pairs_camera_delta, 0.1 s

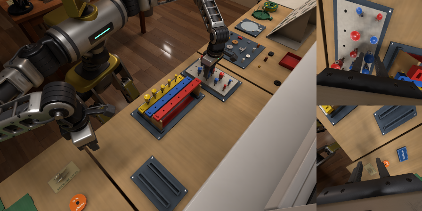R -198 105 543, 2 55 83, 47 73 -50, 40. L 247 -159 884, 2 56 83, -70 60 -39, 33. Base. Camera 1527, -2 -56 -83

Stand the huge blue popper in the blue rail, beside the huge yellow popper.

R: position x=+0 y=+0 z=+0 | L: position x=+0 y=+0 z=+0 grip=-15 | base forward=+0 left=+0 turn_left=+0.0
